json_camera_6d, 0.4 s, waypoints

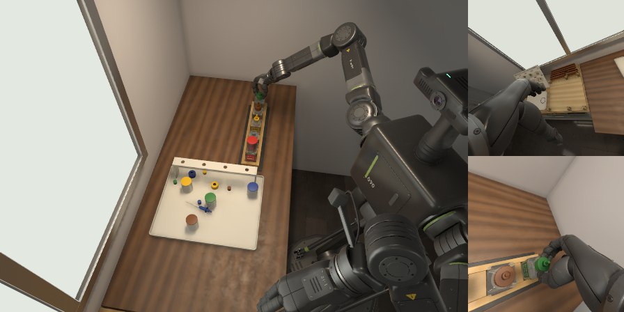R 130 -302 1542, 2 64 77, -63 -59 50, 25, tips 15 26 124, 24 67 126, 6 65 125, -10 40 63, -21 39 56. L 105 253 555, 0 62 79, 96 -22 17, 96, tips 15 12 123, 21 -106 124, 4 -106 125, -13 -107 122, -28 -104 102. Base. Camera 1154, 0 -61 -79
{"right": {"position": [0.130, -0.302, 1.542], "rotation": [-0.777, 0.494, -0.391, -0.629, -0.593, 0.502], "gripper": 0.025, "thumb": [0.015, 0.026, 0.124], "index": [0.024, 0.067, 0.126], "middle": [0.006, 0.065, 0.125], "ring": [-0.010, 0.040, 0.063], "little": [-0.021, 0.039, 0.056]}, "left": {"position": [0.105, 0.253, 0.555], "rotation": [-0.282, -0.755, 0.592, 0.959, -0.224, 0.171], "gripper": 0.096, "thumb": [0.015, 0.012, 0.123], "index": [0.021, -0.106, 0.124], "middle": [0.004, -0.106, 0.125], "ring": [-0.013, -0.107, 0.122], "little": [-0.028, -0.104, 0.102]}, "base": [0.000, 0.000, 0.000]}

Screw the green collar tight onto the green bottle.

{"right": {"position": [0.130, -0.301, 1.542], "rotation": [-0.996, -0.061, 0.072, 0.093, -0.770, 0.631], "gripper": 0.010, "thumb": [0.016, 0.041, 0.120], "index": [0.023, 0.059, 0.124], "middle": [0.005, 0.057, 0.122], "ring": [-0.010, 0.040, 0.059], "little": [-0.021, 0.040, 0.054]}, "left": {"position": [0.105, 0.254, 0.555], "rotation": [-0.282, -0.755, 0.592, 0.959, -0.225, 0.169], "gripper": 0.096, "thumb": [0.015, 0.012, 0.123], "index": [0.021, -0.106, 0.124], "middle": [0.004, -0.106, 0.125], "ring": [-0.013, -0.107, 0.122], "little": [-0.028, -0.104, 0.102]}, "base": [0.000, 0.000, 0.000]}
